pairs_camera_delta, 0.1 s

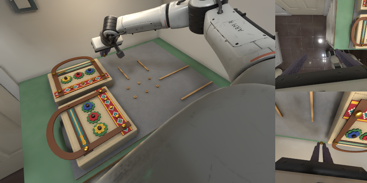R -183 -207 712, -35 8 93, -84 40 -36, 13. L -430 195 151, 0 67 75, 75 -49 44, 128. Base. Head -41 48. Camera 489, 0 -67 -75

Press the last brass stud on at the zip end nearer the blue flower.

R: position x=-13 y=+26 z=-44 rotation rx=-0.3 ry=+0.1 rz=-0.1 grip=-13 | L: position x=+0 y=+0 z=+0 rotation rx=+0.0 ry=+0.0 rz=+0.0 | base forward=+0 left=+0 turn_left=+0.0 | head pan=+0.1 tilt=+0.0
